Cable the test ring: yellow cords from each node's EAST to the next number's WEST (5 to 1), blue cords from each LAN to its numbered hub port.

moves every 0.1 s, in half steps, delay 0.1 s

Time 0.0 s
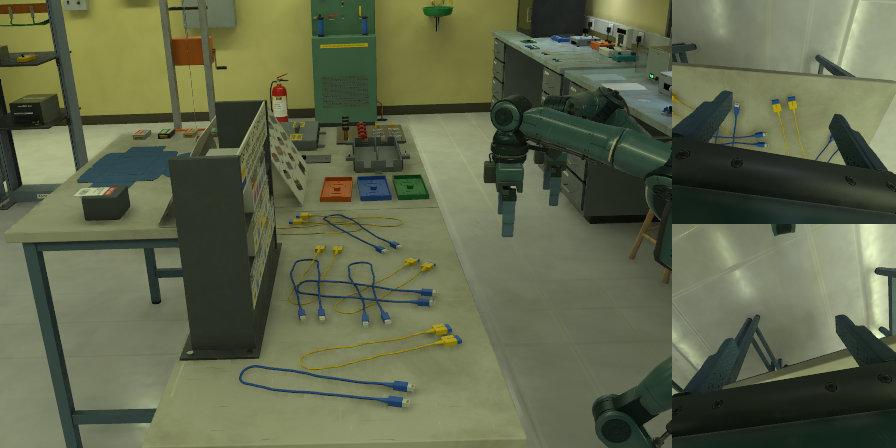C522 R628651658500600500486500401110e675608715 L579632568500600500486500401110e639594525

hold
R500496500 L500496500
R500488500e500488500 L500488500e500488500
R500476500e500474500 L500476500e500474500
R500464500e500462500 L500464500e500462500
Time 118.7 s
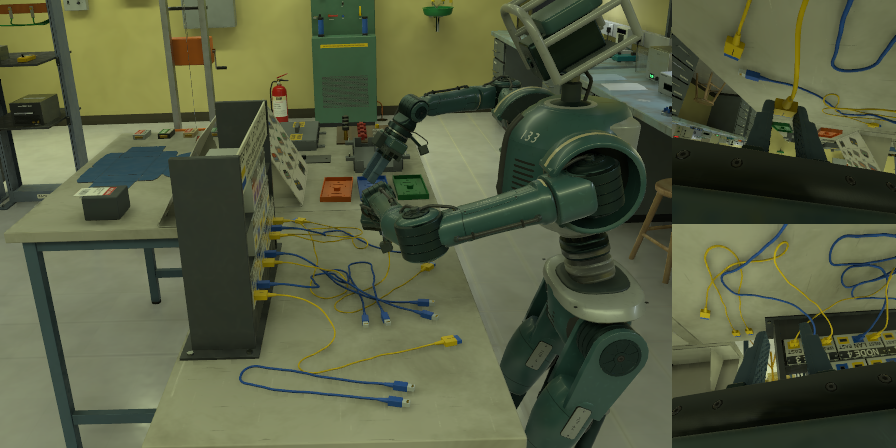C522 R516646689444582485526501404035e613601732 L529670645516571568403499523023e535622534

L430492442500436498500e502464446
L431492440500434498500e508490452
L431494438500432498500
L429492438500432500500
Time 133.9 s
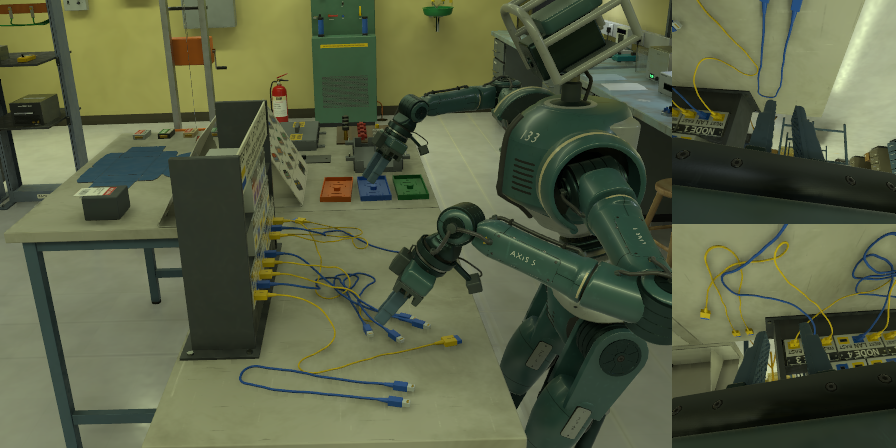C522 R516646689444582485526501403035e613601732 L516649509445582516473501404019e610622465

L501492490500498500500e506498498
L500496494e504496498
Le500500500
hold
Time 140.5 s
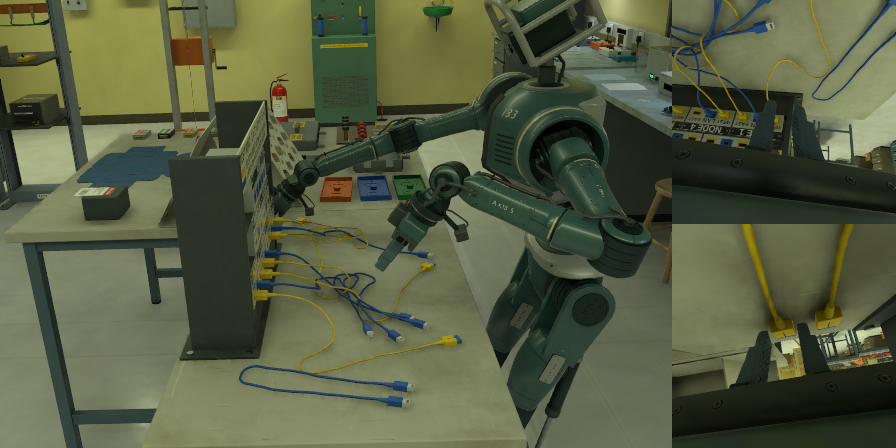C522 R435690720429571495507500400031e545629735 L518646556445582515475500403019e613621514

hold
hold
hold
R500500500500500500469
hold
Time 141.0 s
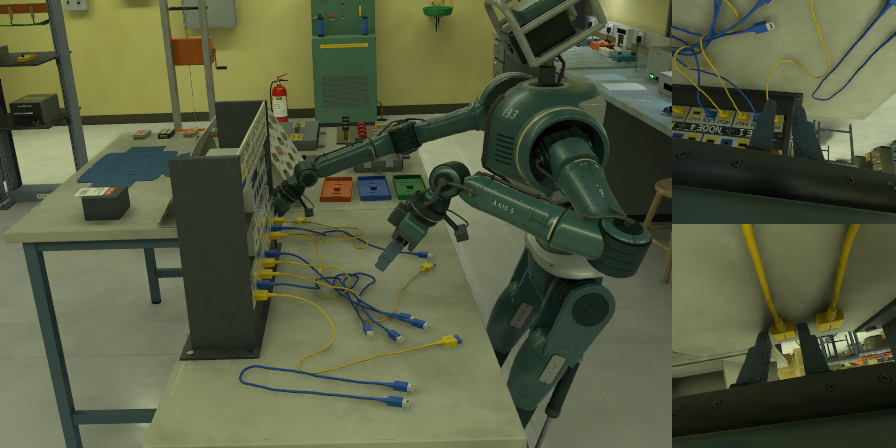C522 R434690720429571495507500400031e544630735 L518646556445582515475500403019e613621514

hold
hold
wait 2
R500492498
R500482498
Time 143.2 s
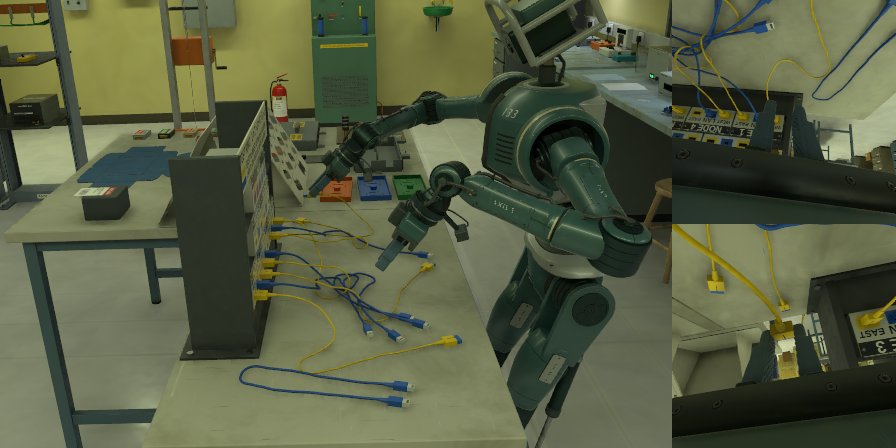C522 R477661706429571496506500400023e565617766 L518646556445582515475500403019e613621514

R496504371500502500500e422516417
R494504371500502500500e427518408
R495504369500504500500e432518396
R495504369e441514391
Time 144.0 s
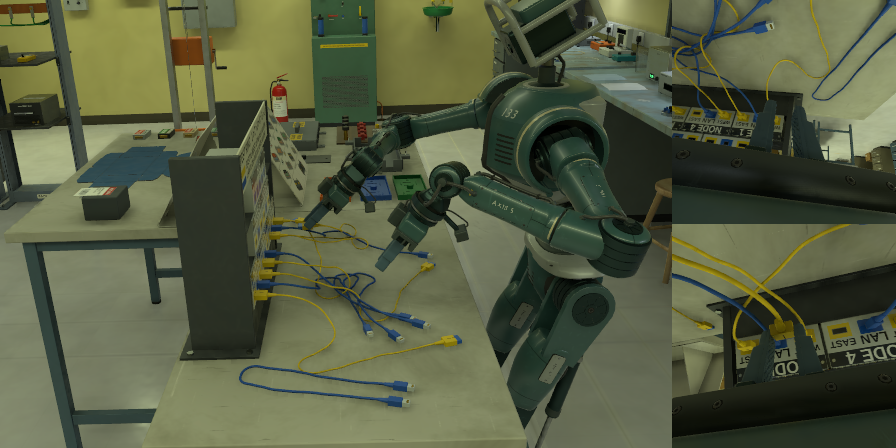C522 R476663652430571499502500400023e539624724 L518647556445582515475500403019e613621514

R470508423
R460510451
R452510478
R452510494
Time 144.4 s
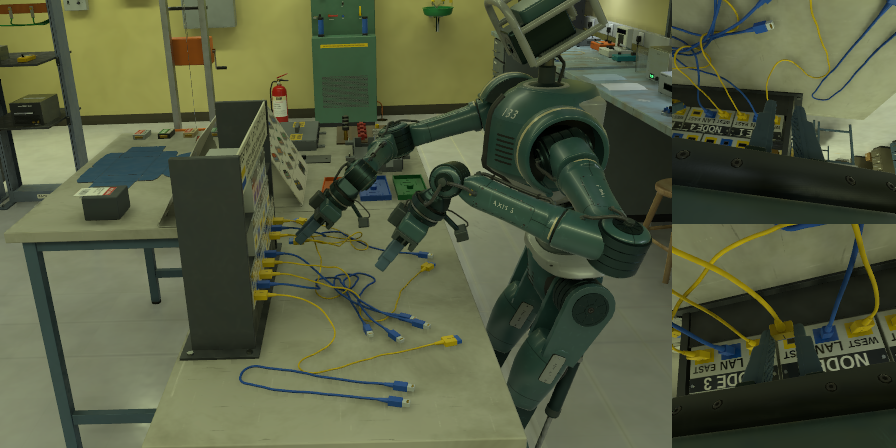C522 R471665634430572500501501400023e536624705 L518646555445582515475500403019e613621514

R462508501
R476506502
hold
hold
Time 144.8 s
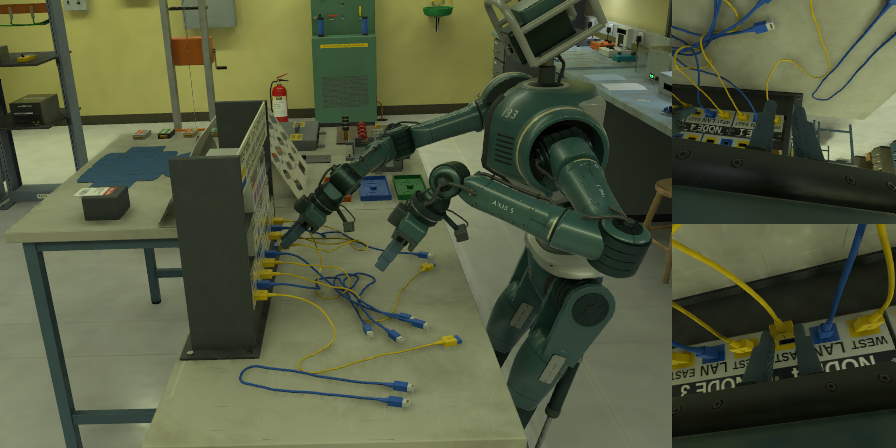C522 R463667633430572500501501400023e536624700 L518646556445582515475500403019e613621514

hold
R500500500500502500500
hold
hold
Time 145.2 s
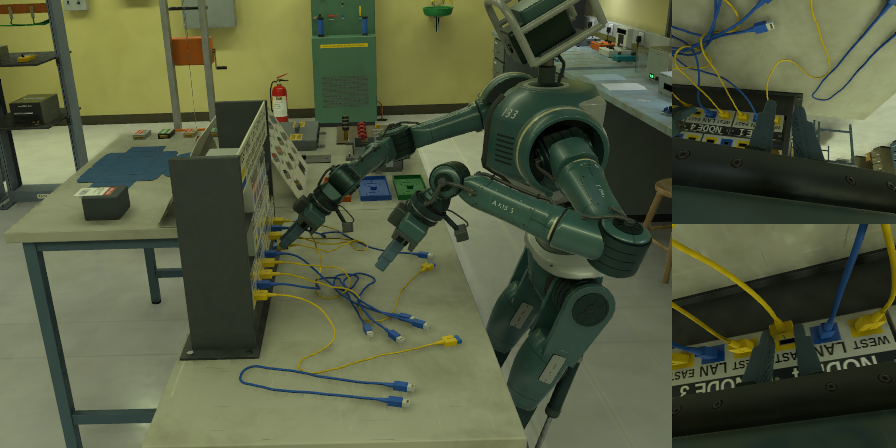C522 R463667633430572500500500400023e536624700 L518646556445582515475500403019e613621514

R492498501498500502500
R486496503
R486498503
R488500501
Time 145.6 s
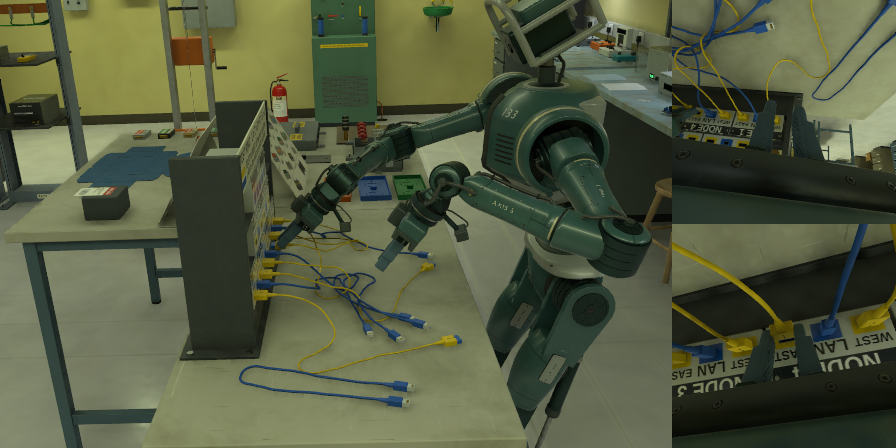C522 R461666634430571500500500400023e536624700 L518646556445582515475500403019e613621514

R488500499
R488498499
R486500499
R482500501
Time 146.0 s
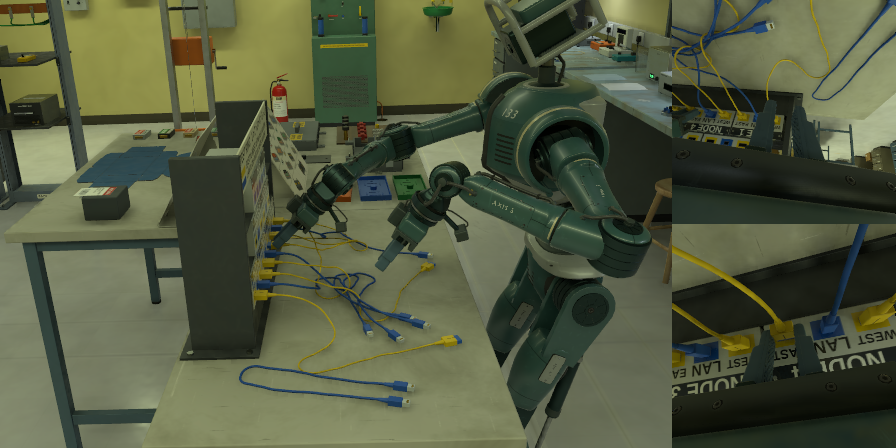C522 R459666633430571500500499400023e536624698 L518646556445582515475500403019e613621514

R476502502
R474502502
R472504502
R472504502
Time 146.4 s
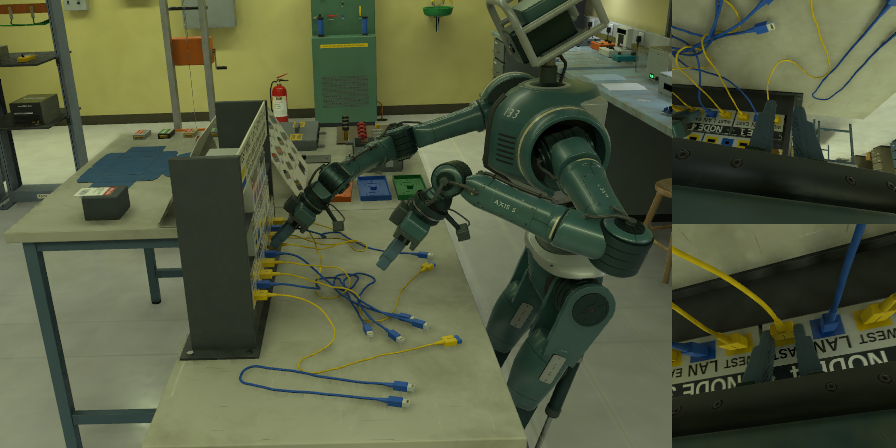C522 R457666633431572500500500400023e536623696 L519646556444582515475500403019e613621514

R478504502
R480504502
R486502503
R492500501e499496508
R494500502e499494508
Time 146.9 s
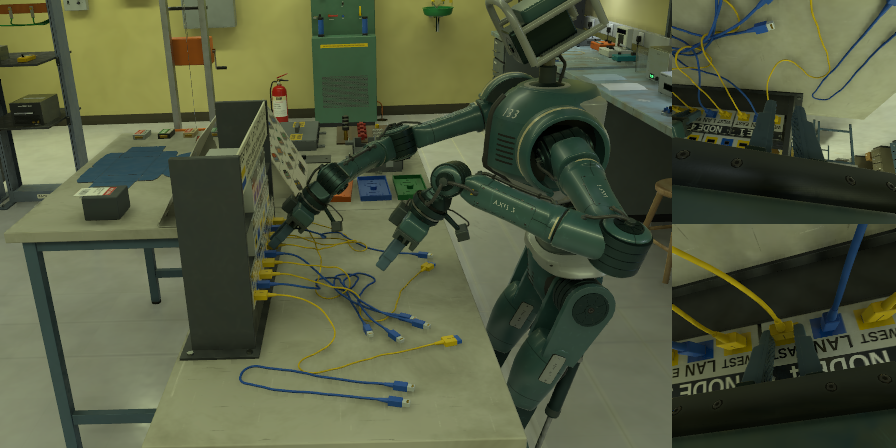C522 R457666633431572500500500400023e536623696 L518646556445582515475500403019e613621514

hold
hold
R496500500 L503506512500508500516
R498500500500500502512 L508512531500518502500
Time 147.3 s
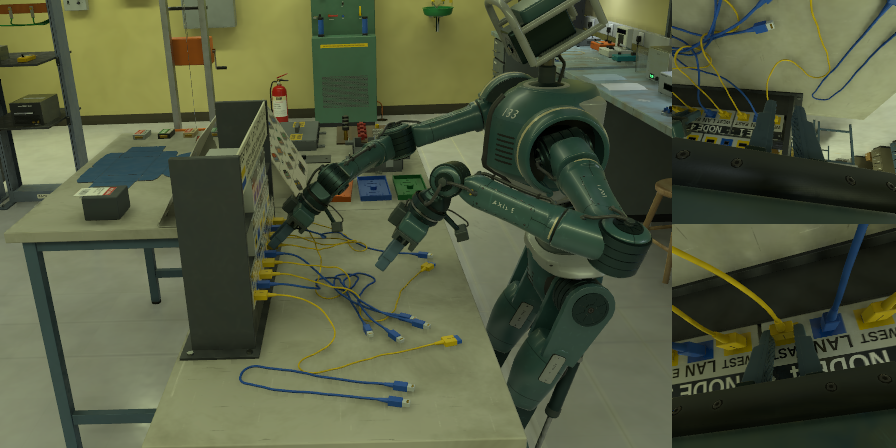C522 R457666633430572499500500400023e536623697 L518646556445582515474500403019e613621514

R500500500 L515524557502534502500
L522532580502548504500
R502496500 L526536594502556504500
R504490500 L530536603502562504500
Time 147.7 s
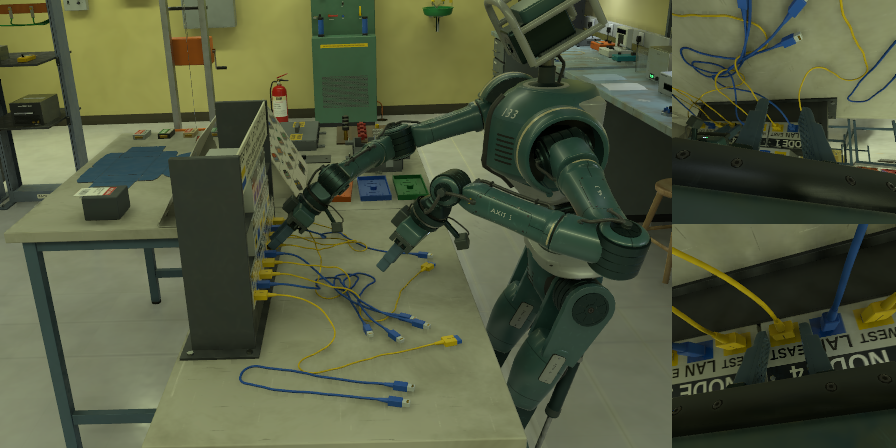C522 R457666633430571499500499400035e536623697 L522652569449581531449500414035e613622515

R510486501 L530536595504558504500e472476496
R520486502 L528534581504550504500e471532510
R524484500 L526530574504546502500e468570519
R536482501 L528532581504550500500e462584529
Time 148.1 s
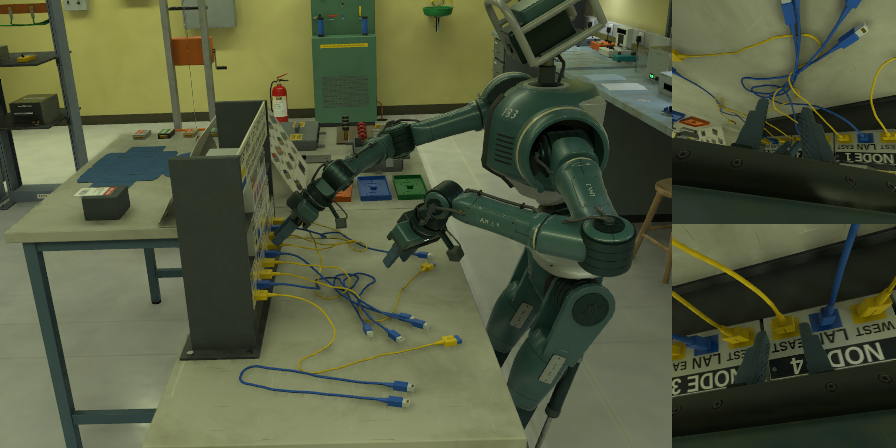C522 R460663634429571499500499400035e536622699 L528659588463578550419500441035e608621514

R558482505 L534540597506560500500e448596544
R577482518500498500500 L541546614506570502500
R583484539500496498500 L545548618506574502500
R575486564500496496500e511498589 L545548616506574500500
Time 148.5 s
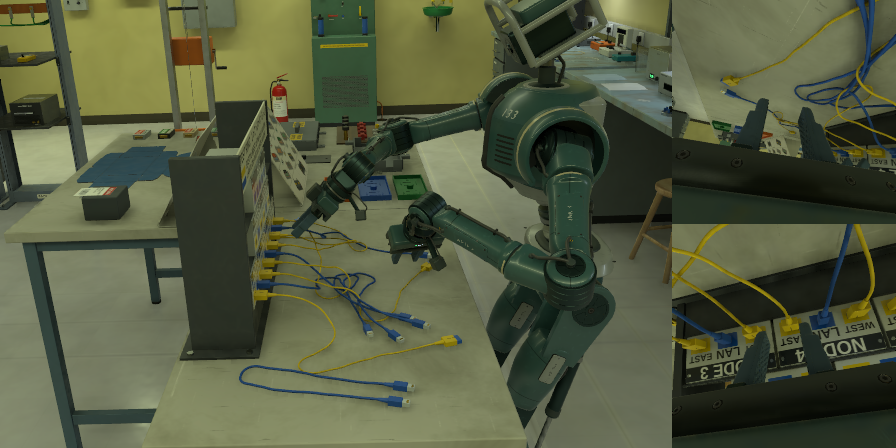C522 R473659636429571498502499400035e536622707 L535668610489576565401500484035e597640523

R561488587500494494500e518492602 L545548614506574498500
R552488603500492494500e529492615 L543546608506572498500
R547488612500492494500e541492618 L538540595506564498500
R545488614500492494500e553488619 L532532577504552498500
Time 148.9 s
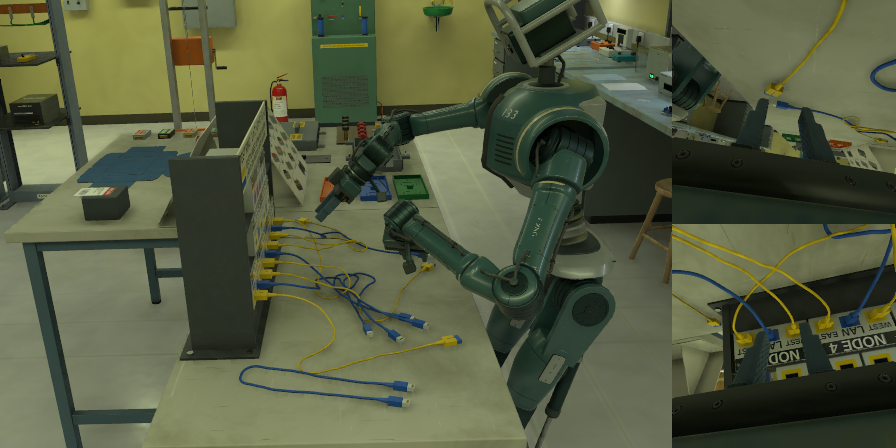C522 R485656655432573495506499400035e539621728 L544678633526572564407501537035e580655541

R545486614500492494500e563482613 L522522550502534500500
R545488614500492494500e575480610 L514514529502520500500
R545488614500492494500
R543486614500492494500 L502502502500502500500
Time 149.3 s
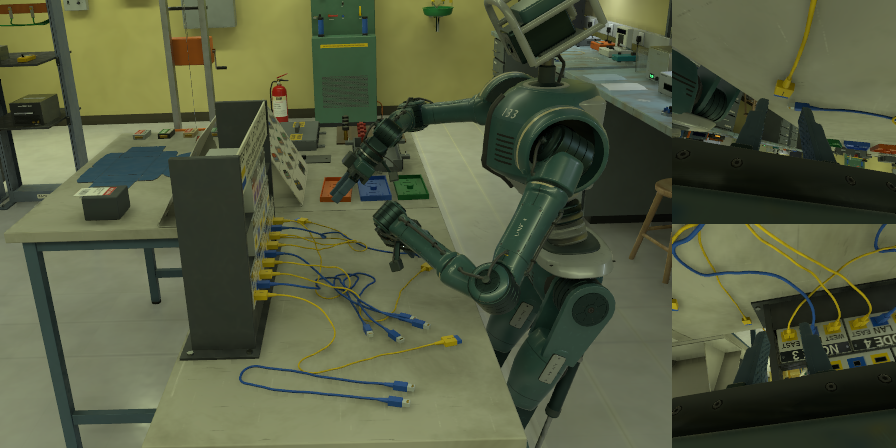C522 R494653679435575491512499401035e552618753 L548682643541570558418500557035e572659554

R545486614502492494500
R545486614502492494500
R545486612500492494500
R543486612500492494500
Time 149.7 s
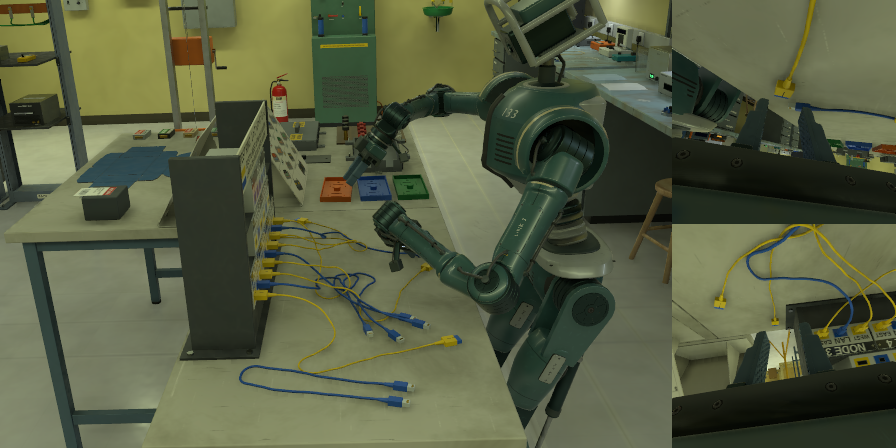C522 R504650704438578488519500402035e574613772 L548682643541571558418500558035e572659554

R543486614500492494500
R543488610502492494500
R538488597502494496500
R532490579500494496500
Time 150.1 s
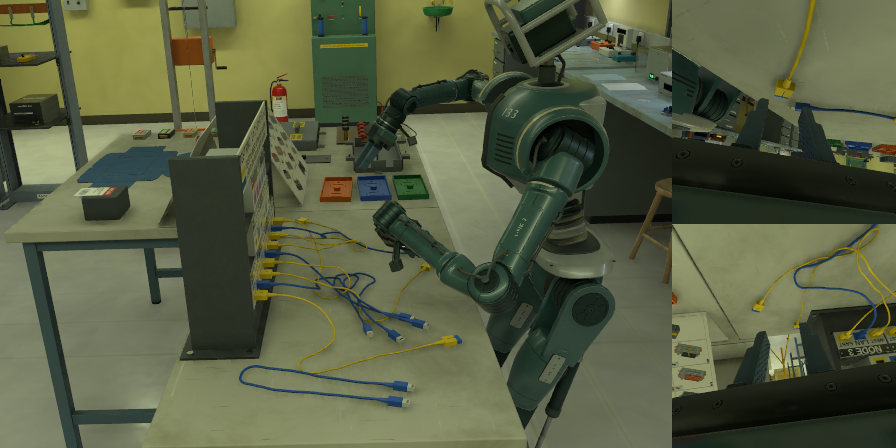C522 R512647727442580485524500403035e601605781 L548682643541571558418500557035e572659554

R522492556500496498500
R511496533
hold
R500500504
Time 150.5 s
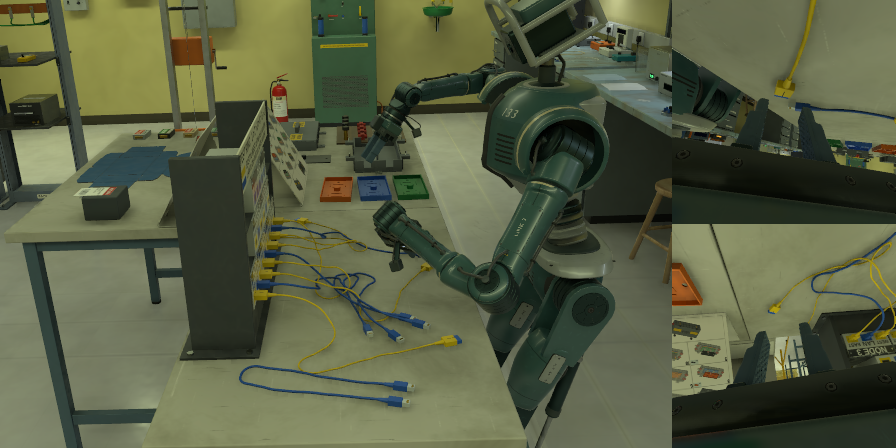C522 R516646737443581484527499404035e614600782 L548682643541571558418500557035e572659554

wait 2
R500500500
L500500502500500500496
L502504504
L507510509500502500500
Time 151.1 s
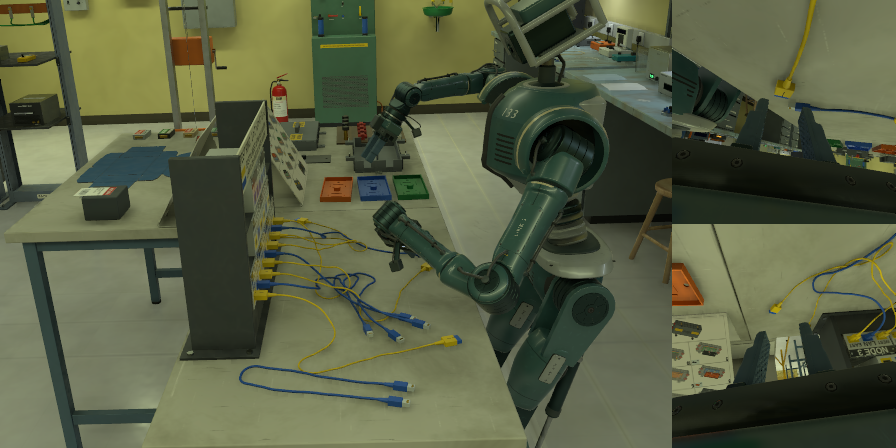C522 R516646738444581484527500404035e614600782 L548682643541571558418500557033e572659554

L515520517
L518528524500504500500
L516530521
L511528515500502500500
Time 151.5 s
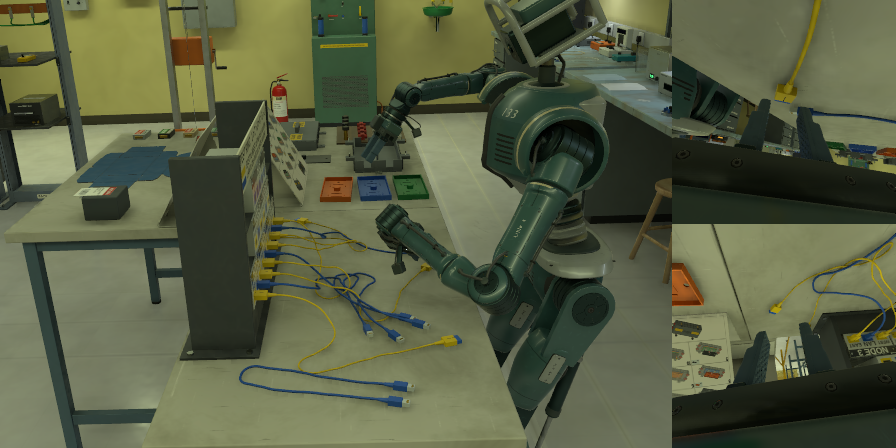C522 R516646738444581484527500404035e614600782 L551686646542571557419500559031e573661556

L507522509
L504514504
hold
L500502500
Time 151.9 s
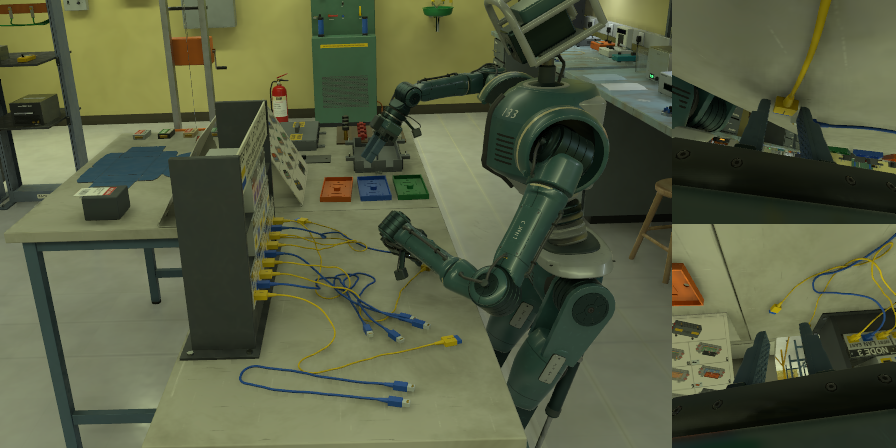C522 R516646738444581484527500404035e614600782 L553690649542571557420500560031e574663558

L500500500500500500469
hold
hold
hold
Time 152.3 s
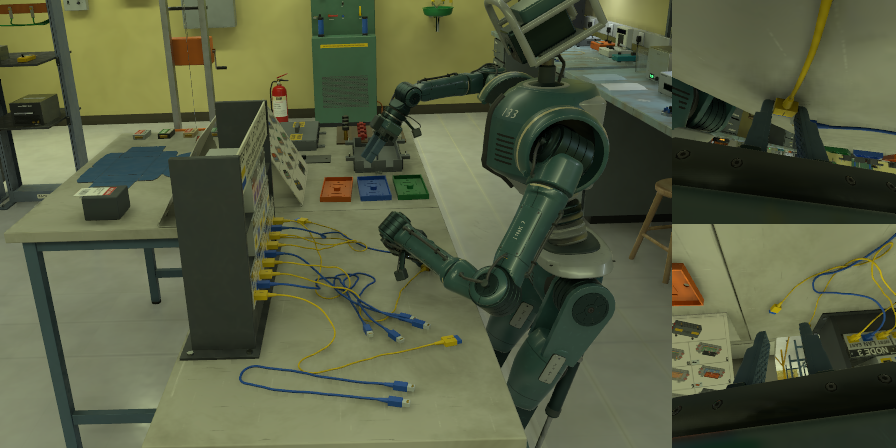C522 R516646738444581484527500404035e614600782 L553691649542571557420500560024e574663558

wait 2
L500496506500498500500
L497488516500494500500
L493478532500490500500
L492470548500484500500
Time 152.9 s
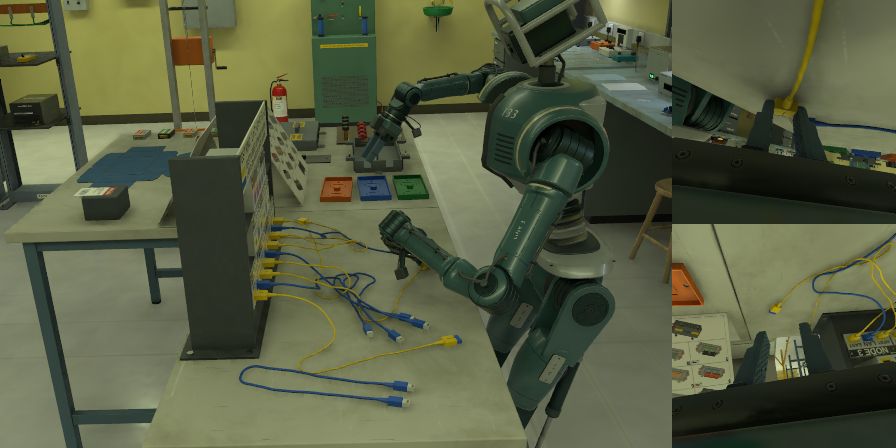C522 R516646738444581484527500404035e614600782 L552690650541571558419500558023e573663559

L488468571500476500500
L485472591500468500500
L481476609500462500500
L478480619502458500500
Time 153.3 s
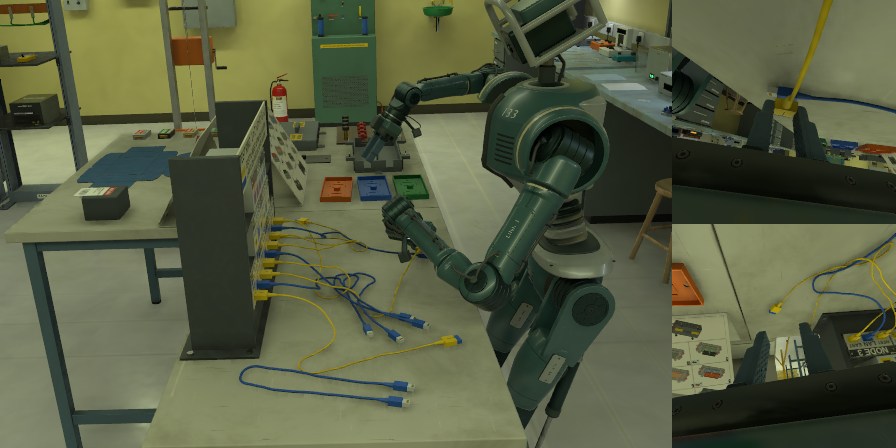C522 R516646738444581484527500404035e614600782 L550683664531571563410500544023e570664568

L478480619502456500500e496516594
L479476609500458500500e498510594
L475464582500462500500
L468452548500464500500
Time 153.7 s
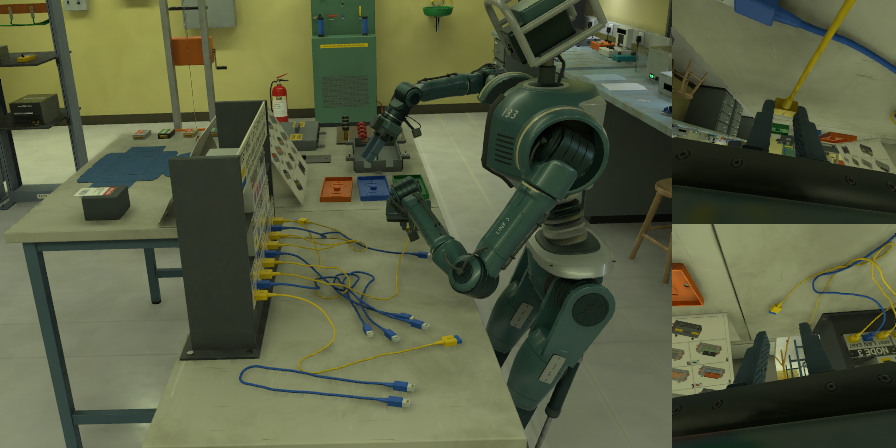C522 R516646738444581484527500404035e614600782 L545679689511571570401500515023e568667587

L454446500500460500500
L439444463500454500500
L423450434500448500500
L412460417500442500500
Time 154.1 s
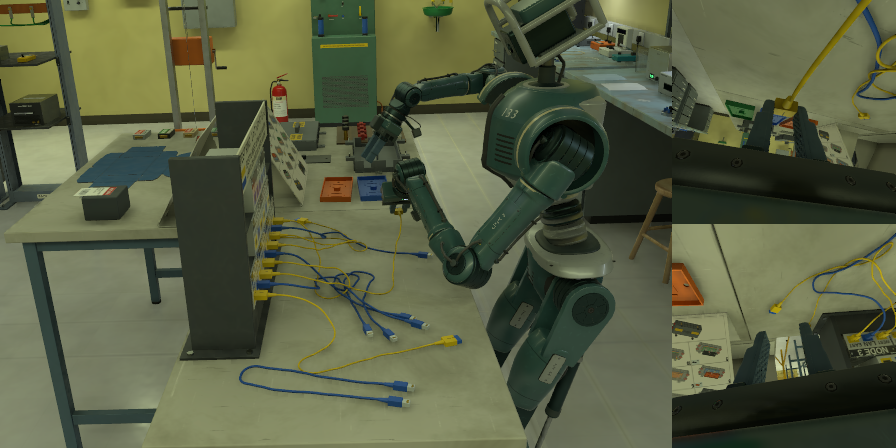C522 R516646738443581484527500404035e614600782 L535668691489571570401500485023e566666592

L409464410500438500500
L409464408500438500500
L409464406500438500500
L407464406500436500500
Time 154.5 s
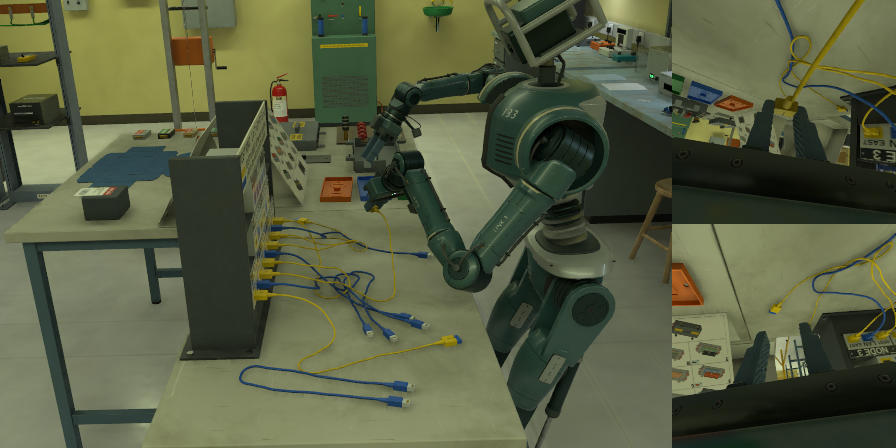C522 R516646738443581484527500404035e614600782 L516659673461571559417500444023e565665586

L409464406500436500500
L411464404500438500500
L411464404498438500500
L413464405498438500500
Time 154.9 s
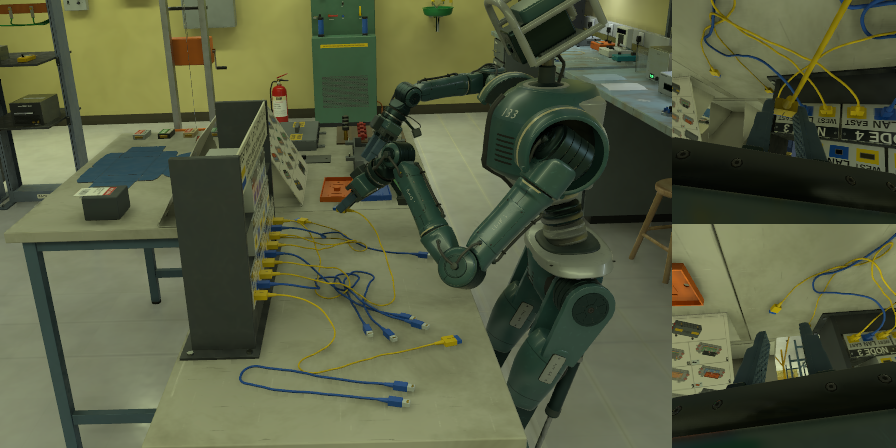C522 R516646738443581484527500404035e614600782 L497652652439571535451501413023e561662585

L417468413500444500500
L422476425500452500500
L426486448498464500500
L431496466498478502500
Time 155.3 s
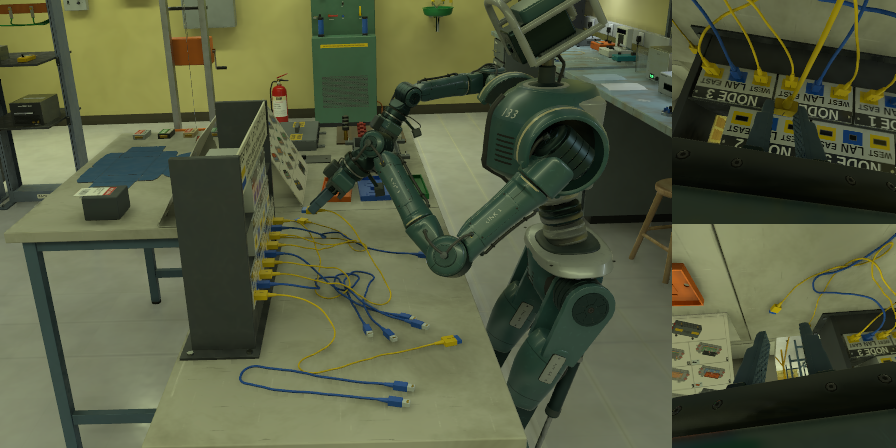C522 R516646738443581484527500404035e614600782 L480645634430571507490501400023e554655586

L439504485500490502500
L450508496
L466508501
L478506502
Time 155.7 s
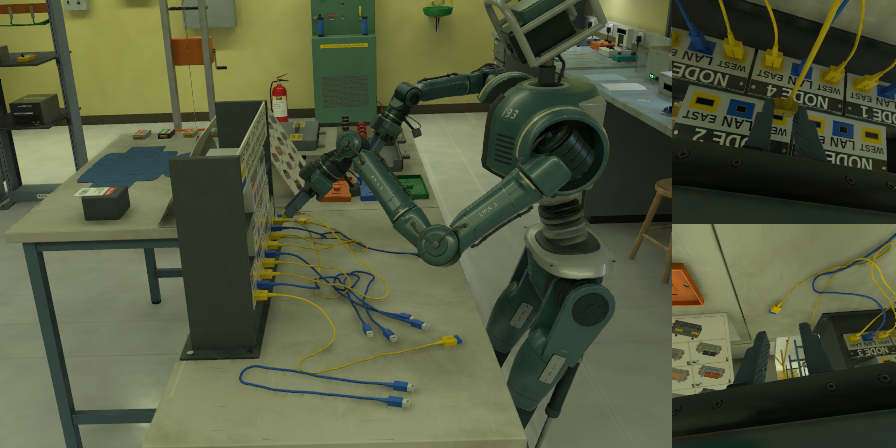C522 R516646738444581484527500404035e614600782 L467645629429571499501500400023e550650588

hold
hold
hold
hold
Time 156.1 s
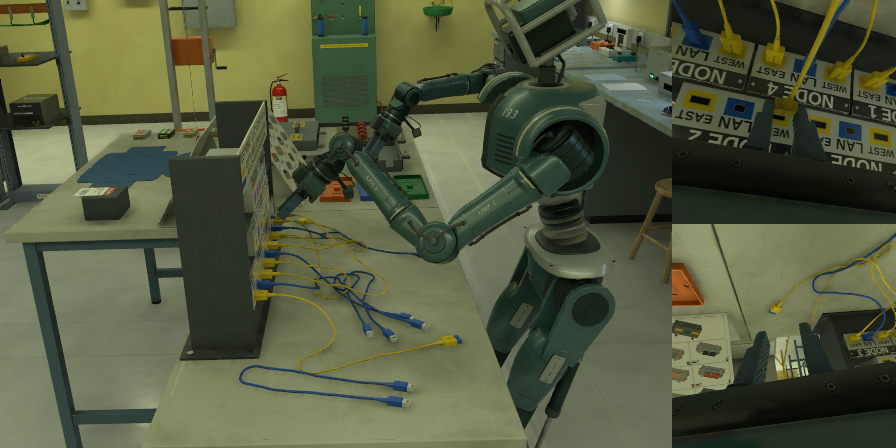C522 R516646738444581484527500404035e614600782 L464646629429571500501500400023e549649588

L492500503
L483498507498500498500
L483498507
L488500505
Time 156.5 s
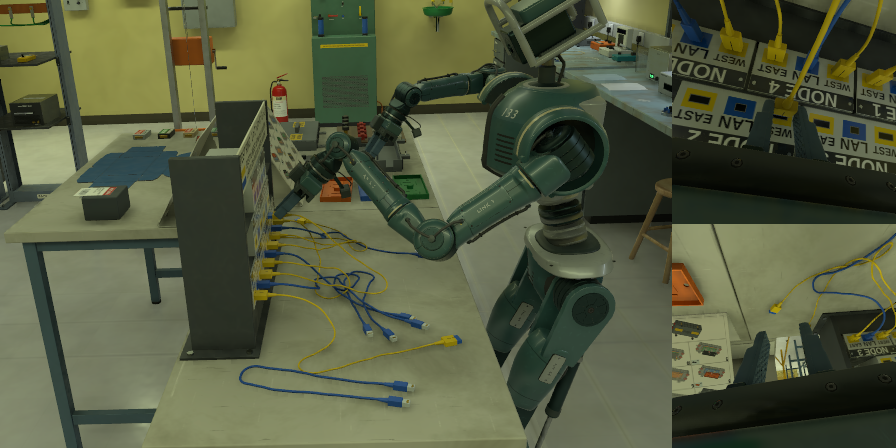C522 R516646738444581484527500404035e614600782 L461646630430571499501499400023e548648589

L490500501
L488500499
L486500499
L482502501
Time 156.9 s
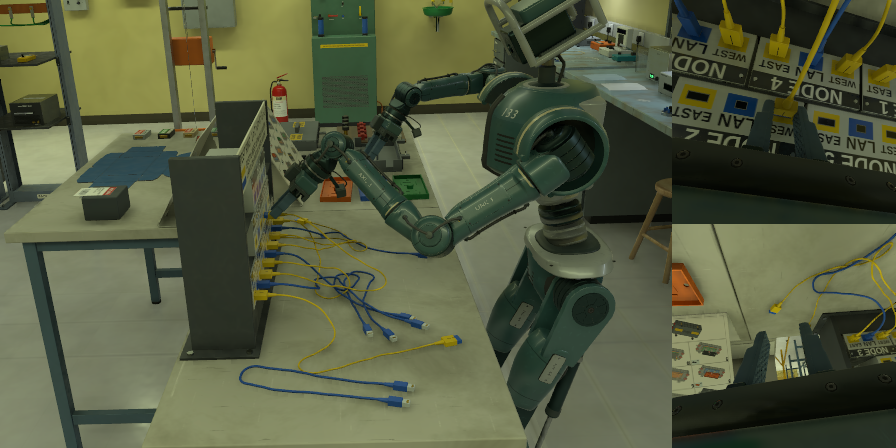C522 R516646738443581484527500404035e614600782 L459646630430571499501499400023e547646590

L478504500
L478506500
L476506500
L476506500
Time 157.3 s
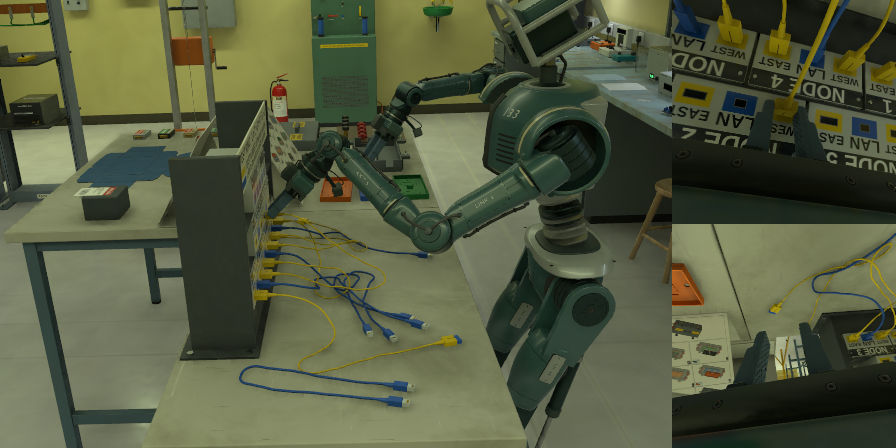C522 R517646738443581484527500404035e614600782 L457646630430572499501499400023e546645591

hold
hold
L490504499
L496502500
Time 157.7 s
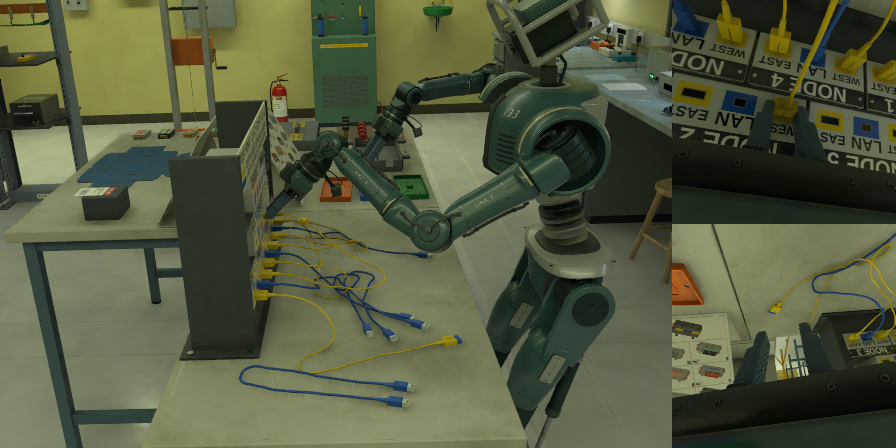C522 R517646738443581484527500404035e614600782 L457646630431572499501499400023e546644592

hold
L496502500
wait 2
L498500500
L500500500500500502512
hold
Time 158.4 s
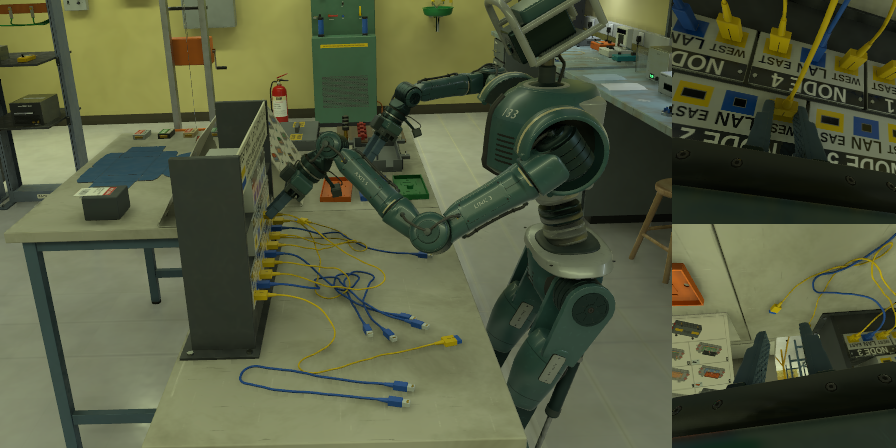C522 R516646738443581484527500404035e614600782 L457646630430572499501499400023e546645591

hold
hold
L502500500
L504494500
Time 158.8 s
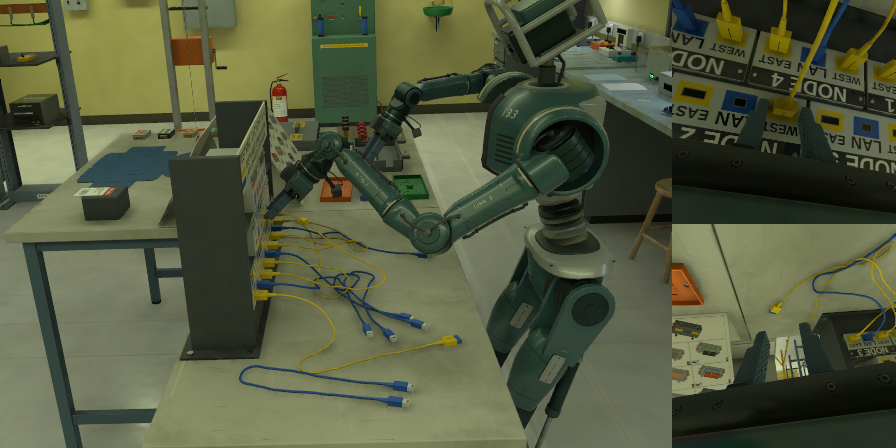C522 R516646738444581484527500404035e614600782 L457646630430571499501499400035e546645591

L508488501
L522480500
L540474501
L564474507502500498500
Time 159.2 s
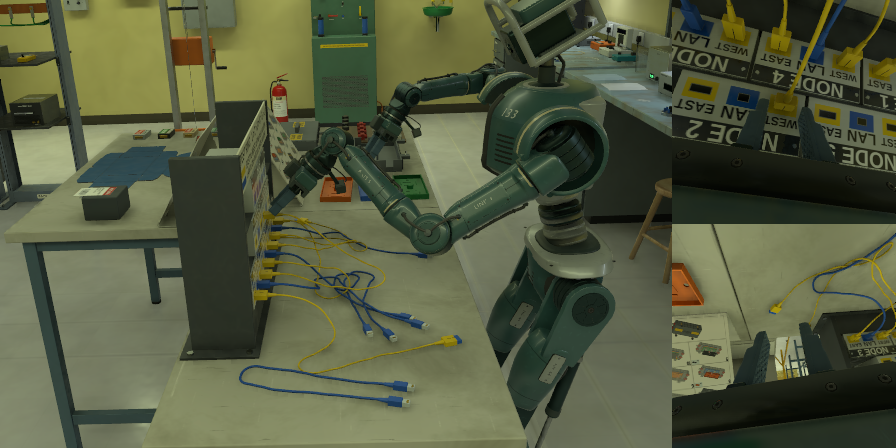C522 R516646738444581484527500404035e614600782 L460643630430571499501499400035e547645591

L579476516504502498471
L585484539506500497500
L582494557511496493500
L571514564513488483500
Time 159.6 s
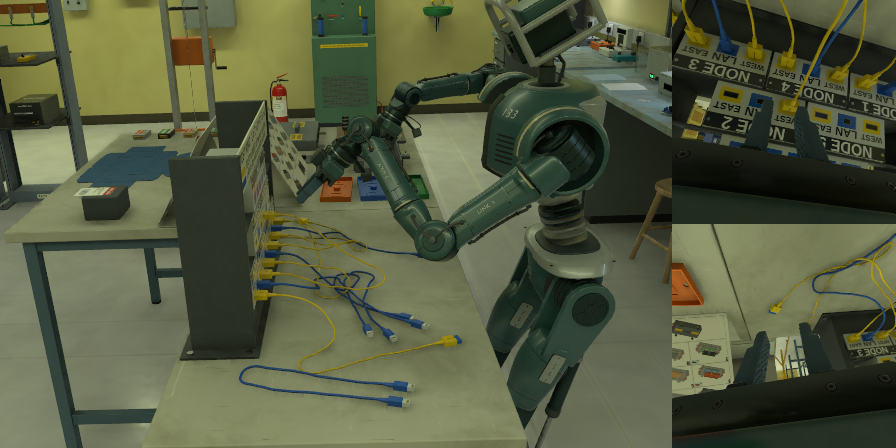C522 R516646738444581484527500404035e614600782 L477638636431572502501503400021e549650592

L560530555514478477500
L544536526510474479500
L530534496505474482500e509508515
L521530488505476486500e472476450
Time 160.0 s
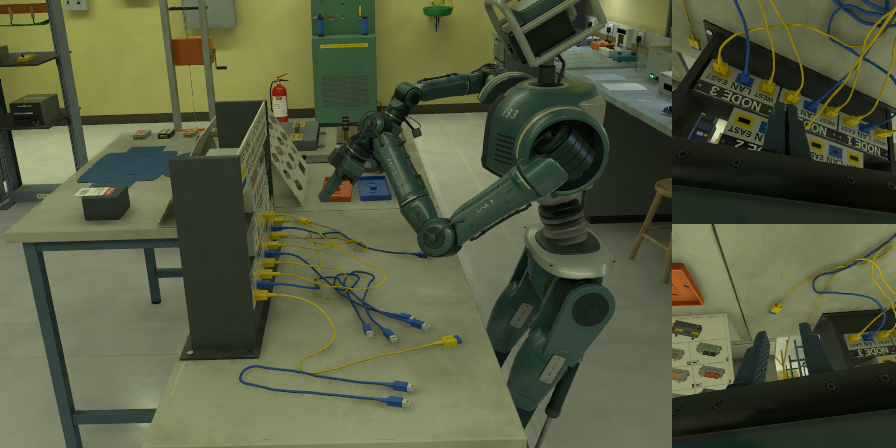C522 R516646738444581484527500404035e614600782 L488644644441581499517511402002e553652603

L519530484503474486500e444440403
L521538462501464482500e439414385
L526546430502446478500e451404388
L528546402502430478500e466404397
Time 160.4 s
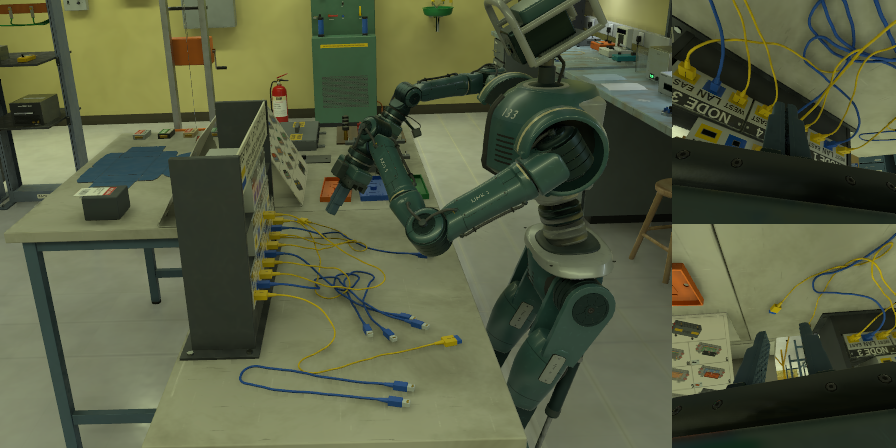C522 R516646738443581484527500404035e614600782 L493651638452587487541509409002e545642587

L527538390499422482500e481412412
L525526388497422486500e492420425
L525516390497422490500e501432434
L527508394497422494500e507440440
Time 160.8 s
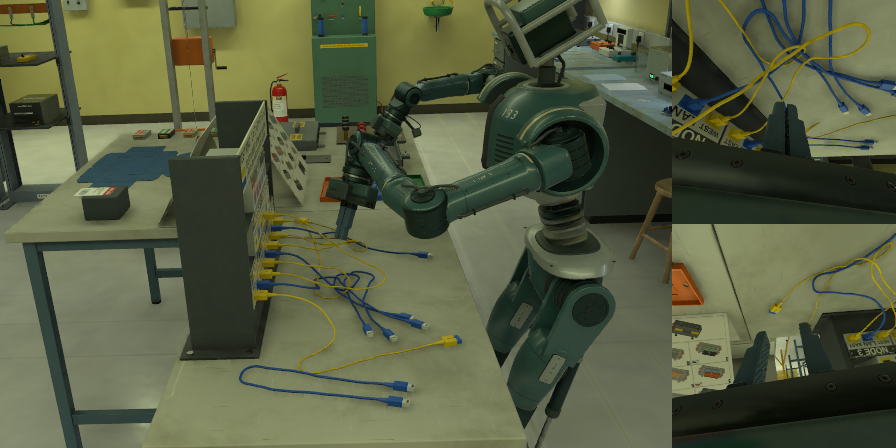C522 R516646738443581484527500404035e614601782 L499659615476590465583501445002e540624568

L528504398496420498500e513444441
L528504404496424500500e516460447
L527510412496432502500e520476451
L524530424496446502500e522484456
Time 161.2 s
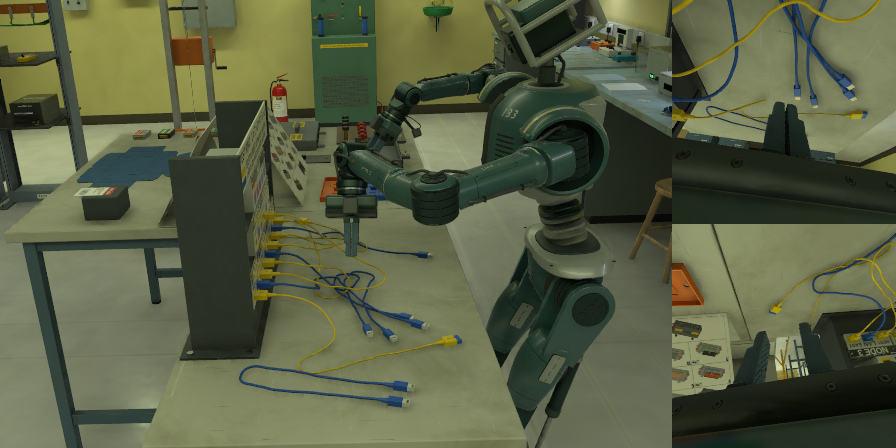C522 R516646738444581484527500404035e614600782 L505660594500589455600499498002e543613555

L519556433498460502500e519484463
L515576445498476500500e521502468
L512584457e518524477
L506576470e513530487
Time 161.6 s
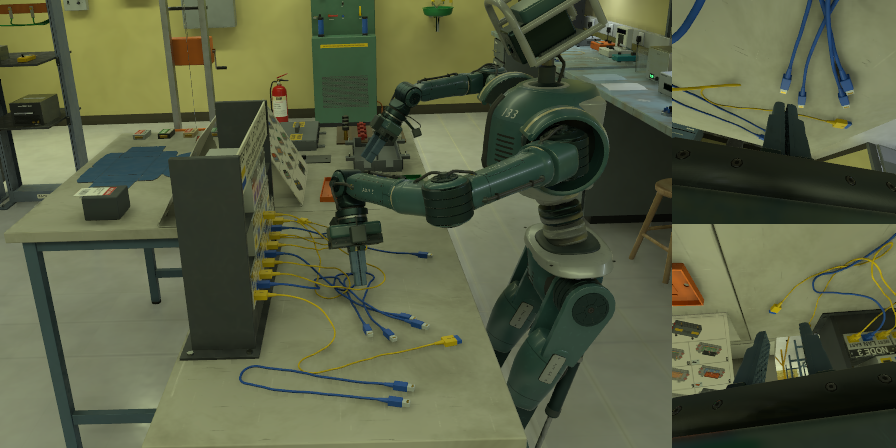C522 R516646738443581484527500404035e614600782 L509672581511588454597500523002e547611547

L504554480500500502500e511520489
L501528490
L500510496
hold
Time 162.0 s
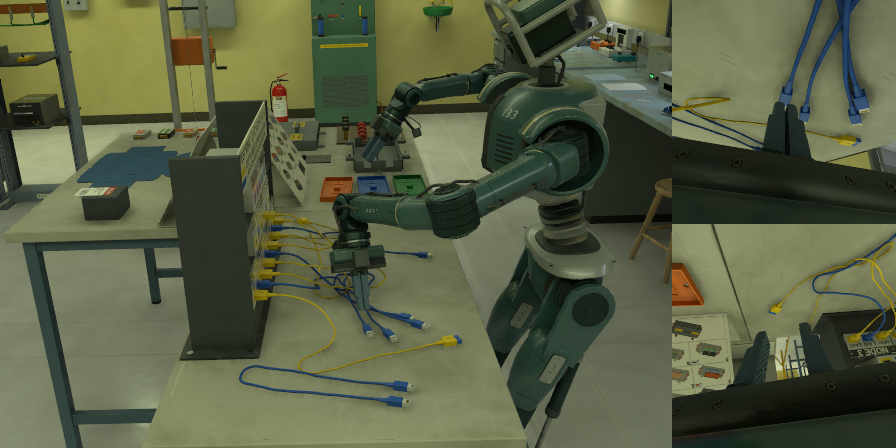C522 R516646738444581484527500404035e614600782 L510682577510588454597501523002e550615545

hold
hold
L502504498
L503510492500500498500
L505520486
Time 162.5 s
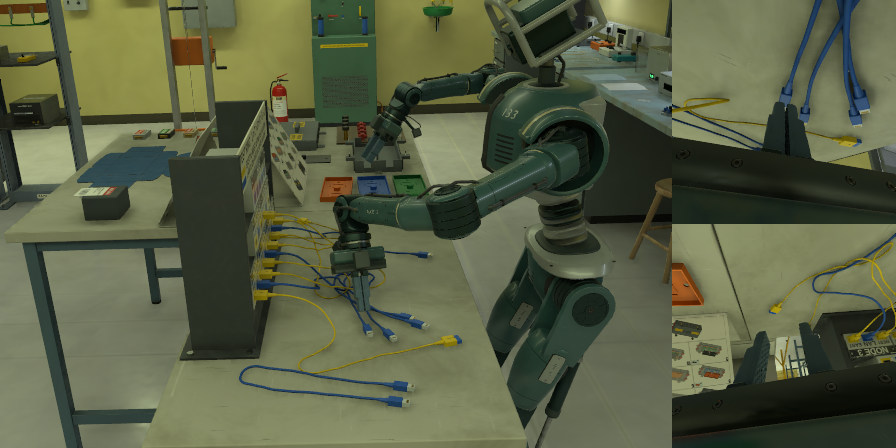C522 R516646738443581484527500404035e614600782 L510683577510588454597501523002e550615545

L505524482
L505522486
L503514490500500500520
hold
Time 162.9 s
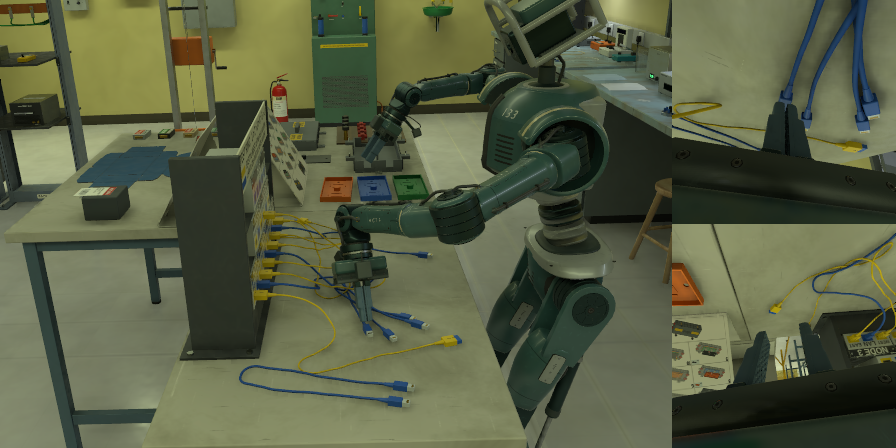C522 R516646738444581484527500404035e614600782 L511688574511588455597500523002e551617543

L500502498
hold
hold
L500506500
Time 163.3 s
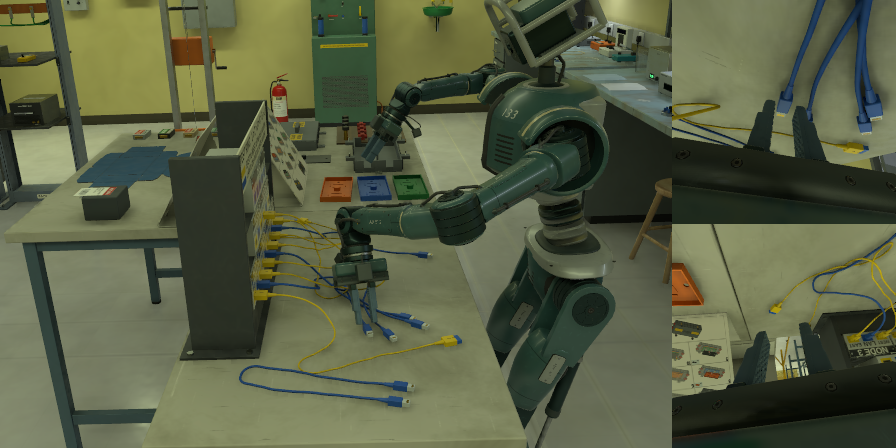C522 R516646738444581484527500404035e614600782 L511688573511588454597500523022e552618543

L500512498
L502516496
L500516496
L500510498
